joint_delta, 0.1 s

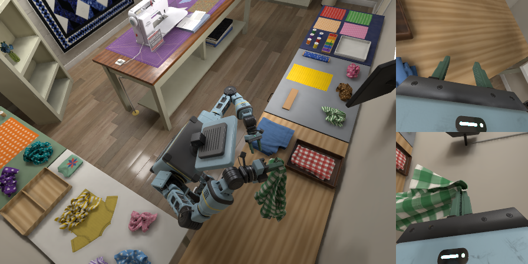R joints 158 26 -69 71 -83 52 -79, 570 -47 707, 69 71 -10, 0 13 99, 2. L joints 108 95 -70 141 96 -45 17, 417 273 207, 54 -54 -65, -57 -80 19, 55. Torso joints 373. Base. Camera 534 -538 1576, -33 46 -82, 87 49 -8

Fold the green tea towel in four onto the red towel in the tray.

R501500499501499500501499 L500502500500501501498500 B480529501
